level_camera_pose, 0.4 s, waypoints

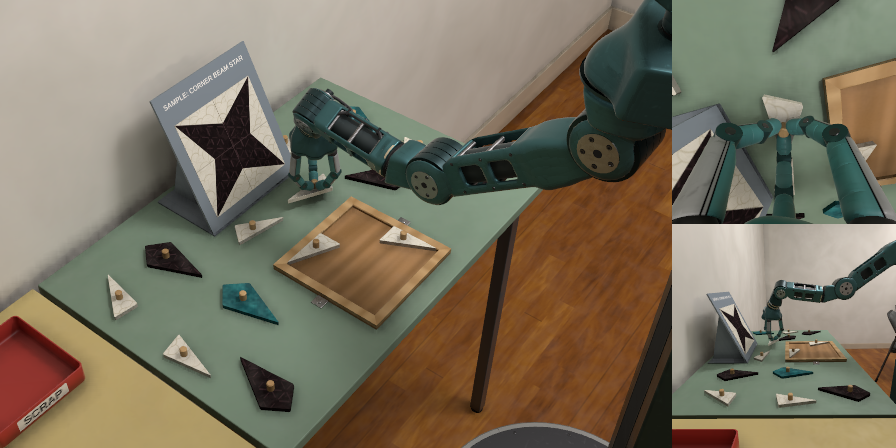R -46 1246 1409, 0 100 0, 11 0 -99, 7, tips 0 -13 150, 10 6 150, -9 5 150. Base. Camera 1290, 0 69 72, 100 0 0
R488811602500600500511500401007t500500500i500500500m500500500 B500500500

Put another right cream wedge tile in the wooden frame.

R488807602500600500512500401003t500517489i478487483m520488485
